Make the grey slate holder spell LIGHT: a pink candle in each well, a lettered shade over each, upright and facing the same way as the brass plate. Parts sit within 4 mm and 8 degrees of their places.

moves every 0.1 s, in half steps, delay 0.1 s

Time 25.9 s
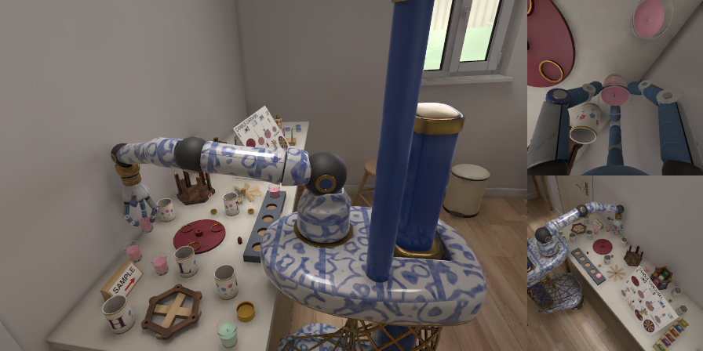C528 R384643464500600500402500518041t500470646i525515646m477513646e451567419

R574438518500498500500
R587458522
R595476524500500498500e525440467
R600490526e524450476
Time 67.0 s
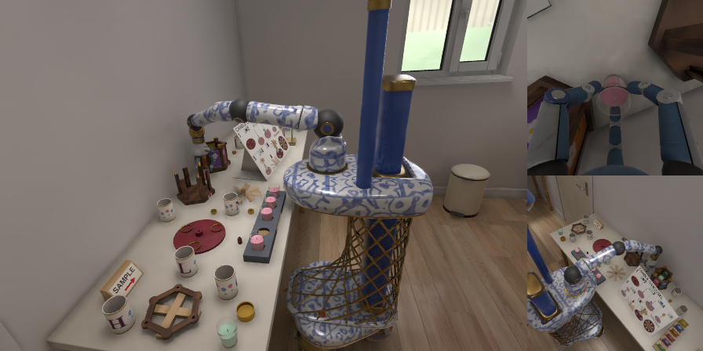C528 R413658579500600500406500466042t500469646i525514646m476514646e475574531

R502488500i490494496
R500476500e498488488
R500460498e502482486
R501444496
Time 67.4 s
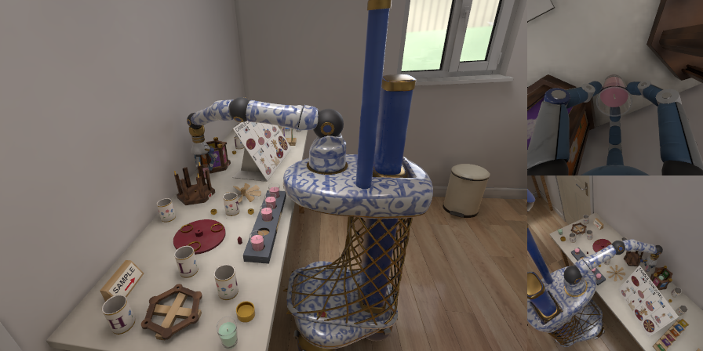C528 R414654579500600500406500466041t500470646i524514646m477513646e474571529

R506426489500498500500
R513412480
R519406469502496500500
R522406462502496500500
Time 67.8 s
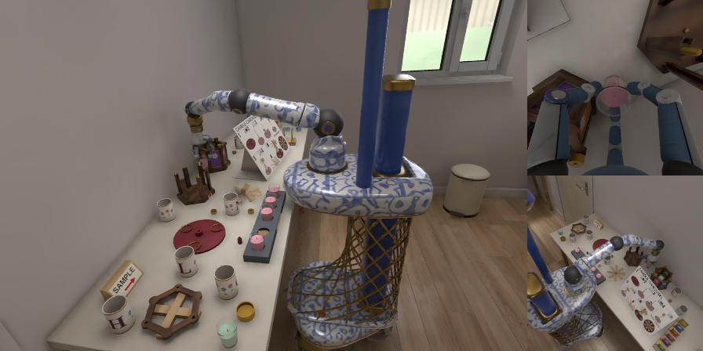C528 R415637576499600500406499465041t500470646i524514646m477513646e477557522

R527410453500494498500
R532418446500492498500e528434445
R538438433500492498500e532436432
R546458422500492498500
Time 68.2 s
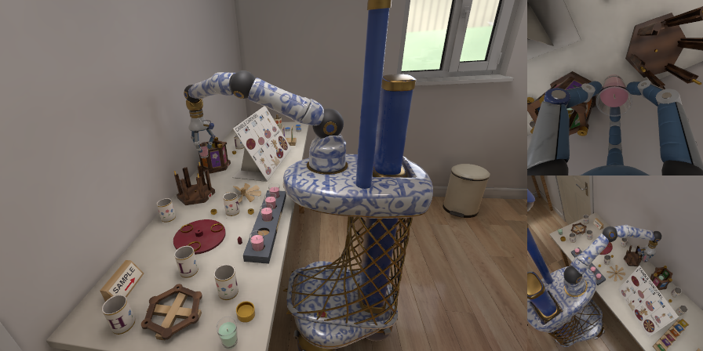C528 R422619565499600501408499461041t500470646i524514646m477513646e483541509

R551478415500490498500
R552492411500488498500
R552500409500490498500
R554504408500490498500e553460437
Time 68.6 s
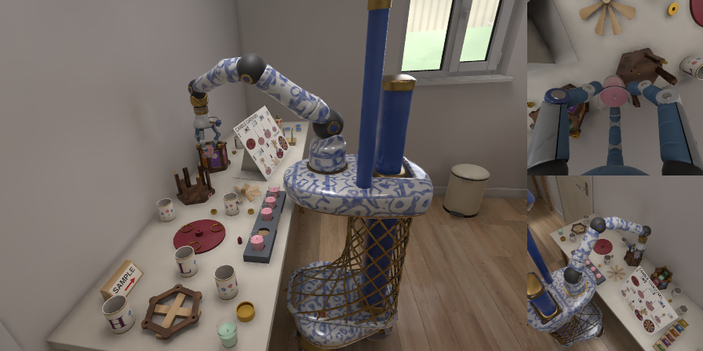C528 R432615546499600500411499454041t500470646i524514646m477513646e495528495

R554510408500488498500
R552514409502488498500
R552516411500490498500
R553518412500490498500
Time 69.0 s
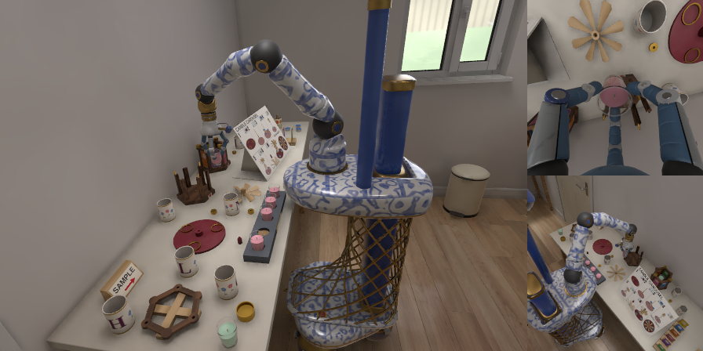C528 R444618526499600501416499447041t500470646i524514646m477513646e508520484

R553518412500490498500e553478465
R555518412500490498500e553480467
R554518410500490498500e552482473
R553516412500490498500
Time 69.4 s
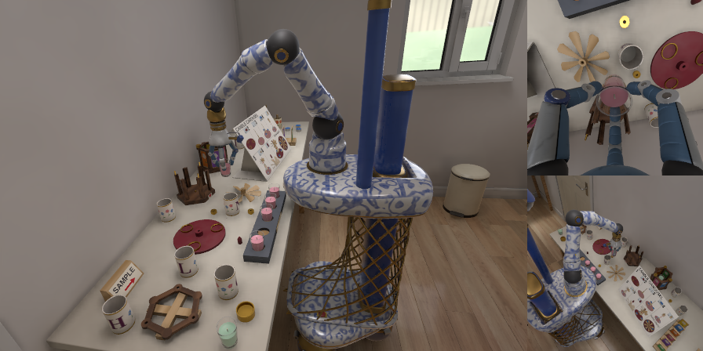C528 R456622507499600500420500440041t500470646i524514646m477513646e520515477

R553516412500490498500
R554518410500488498500i490493496m509495497
R554518410500488498500
R553518412500490498500e541496479
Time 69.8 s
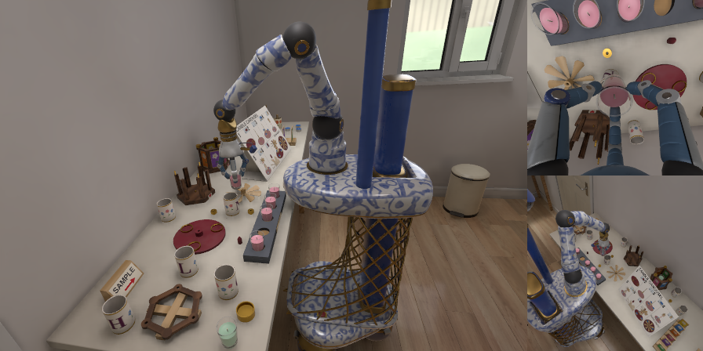C528 R467626487500600501425500434041t500470646i524514646m477514646e530512473

R553518412500490500500e539500478
R553518414498490500500e537500478
R551518417498490498500e531504479
R546520424500490498500e525508478
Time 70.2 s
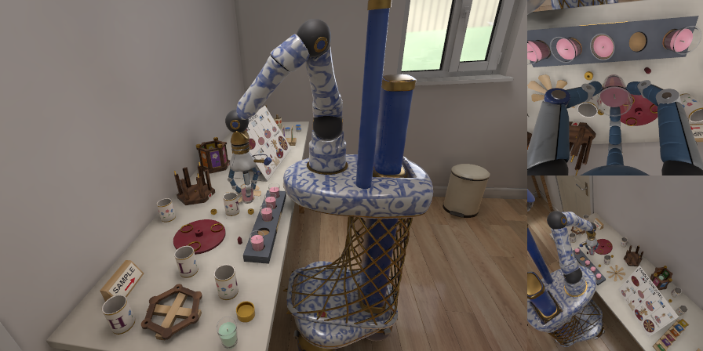C528 R478630467499600501430500428041t500470646i524514646m477514646e539512468

R536528437500492500500e514512473
R527534455e504514473
R514534473498498498500e492516477
R508532489498498498500
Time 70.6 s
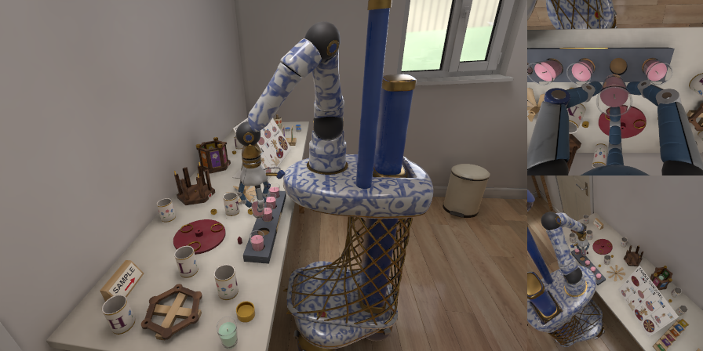C528 R486637455500600501434501425041t500470646i524514646m477514646e540516462

R503524495
R502514500
R500506500
hold
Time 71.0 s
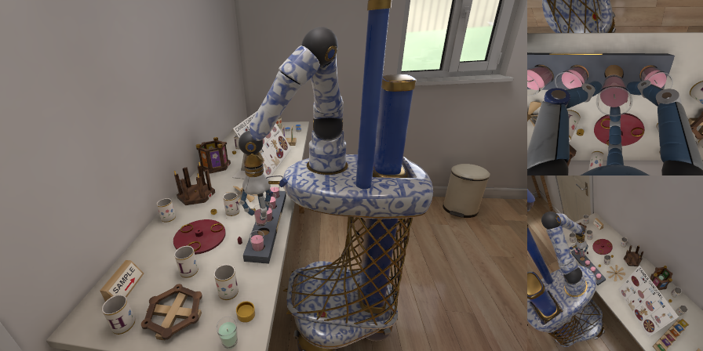C528 R486642454500600500434500424041t500470646i524514646m477514646e538517460

hold
hold
hold
R502506500
R504516499
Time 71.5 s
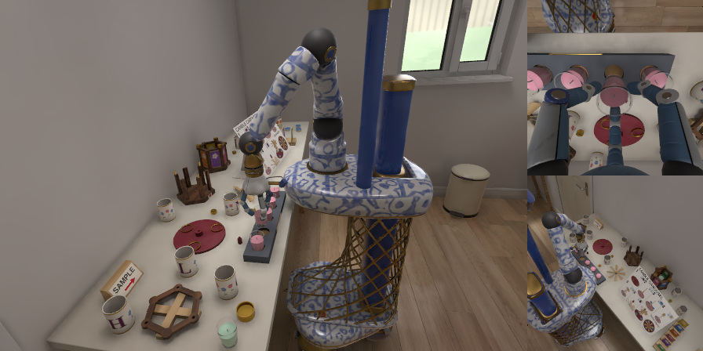C528 R486643454500600500434500424041t500470646i524514646m477514646e538517460

R504528499
R504536501
R502532502
R502524500
